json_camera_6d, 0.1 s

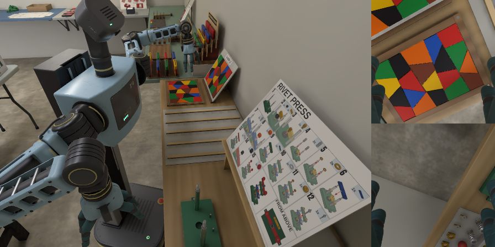R -181 241 525, 0 78 63, 87 -31 39, 112, tips 19 -66 131, 19 66 131, -19 66 131, -19 -66 131. L 43 -349 1289, 20 81 55, -37 58 -72, 112, tips 19 66 131, 19 -66 131, -19 -66 131, -19 66 131. Base. Camera 747, 0 -78 -63
{"right": {"position": [-0.181, 0.241, 0.525], "rotation": [-0.496, -0.549, 0.673, 0.868, -0.312, 0.386], "gripper": 0.112, "thumb": [0.019, -0.066, 0.131], "index": [0.019, 0.066, 0.131], "middle": [-0.019, 0.066, 0.131], "ring": [-0.019, -0.066, 0.131]}, "left": {"position": [0.043, -0.349, 1.289], "rotation": [0.907, 0.058, -0.418, -0.371, 0.581, -0.724], "gripper": 0.112, "thumb": [0.019, 0.066, 0.131], "index": [0.019, -0.066, 0.131], "middle": [-0.019, -0.066, 0.131], "ring": [-0.019, 0.066, 0.131]}, "base": [0.000, 0.000, 0.000]}

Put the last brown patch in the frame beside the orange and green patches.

{"right": {"position": [-0.181, 0.241, 0.525], "rotation": [-0.496, -0.550, 0.672, 0.868, -0.312, 0.386], "gripper": 0.112, "thumb": [0.019, -0.066, 0.131], "index": [0.019, 0.066, 0.131], "middle": [-0.019, 0.066, 0.131], "ring": [-0.019, -0.066, 0.131]}, "left": {"position": [0.045, -0.359, 1.299], "rotation": [0.892, 0.055, -0.449, -0.393, 0.587, -0.708], "gripper": 0.112, "thumb": [0.019, 0.065, 0.131], "index": [0.019, -0.066, 0.131], "middle": [-0.019, -0.066, 0.131], "ring": [-0.019, 0.066, 0.131]}, "base": [0.000, 0.000, 0.000]}
